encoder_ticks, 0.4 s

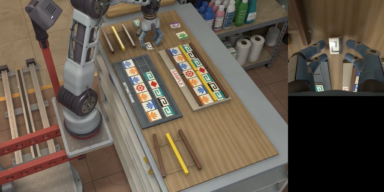R joints -30 14 109 0 57 30, 735 240 47, 1 0 -100, 100 -1 1, 46, tips 18 -31 146, 18 31 147, -18 31 147, -18 -31 147. Torso joints 245. Base. Camera 245 -946 1165, 23 60 -77, 93 -36 0
1707,2206,3287,2048,2695,2394,46,18,-31,146,18,31,147,-18,31,147,-18,-31,147,245,0,0,2048

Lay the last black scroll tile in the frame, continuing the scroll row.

1706,2210,3293,2048,2683,2388,46,18,-31,146,18,30,146,-18,31,147,-18,-31,147,245,0,0,2048
